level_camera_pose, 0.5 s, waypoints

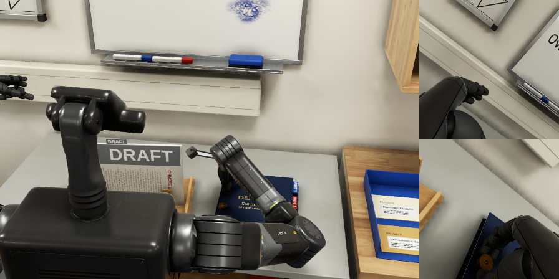R 47 893 1240, 0 100 0, 19 0 98, 19, tips 14 29 124, 24 62 125, 6 64 125, -9 40 59, -21 40 53. L -509 572 1265, 85 30 43, 44 1 -90, 96, tips 15 12 123, 21 -106 124, 4 -106 125, -13 -107 122, -28 -104 102. Base. Camera 1823, 0 50 86, 100 1 0
R512723560500600500519500598019t500500500i500500500m500500500r500500500l500500500 L373643566585530543544501410096t500500500i500500500m500500500r500500500l500500500 B500500500

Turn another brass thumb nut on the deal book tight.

R512723560500600499436500577027t501497500i500505500m500505500r500500501l500500501
